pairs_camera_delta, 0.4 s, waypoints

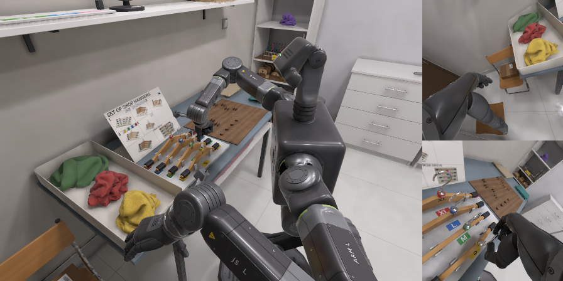R -48 -11 1134, 0 82 57, 23 -55 80, 10, tips 18 30 106, 18 65 107, 7 43 74, -10 40 66, -21 39 59. L -119 253 535, 0 82 57, 98 10 -15, 96, tips 15 12 123, 21 -106 124, 4 -106 125, -13 -107 122, -28 -104 102. Base. Camera 806, 0 -82 -57

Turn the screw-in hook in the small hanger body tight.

R: position x=+0 y=-2 z=+0 rotation rx=+0.0 ry=-14.3 rz=-10.1 grip=+1 thumb thumb_x=+1 thumb_y=+0 thumb_z=-1 index index_x=+0 index_y=+0 index_z=+0 middle middle_x=+0 middle_y=+0 middle_z=+0 little little_x=+0 little_y=+1 little_z=-1 | L: position x=+0 y=+1 z=+0 | base forward=+0 left=+0 turn_left=+0.0
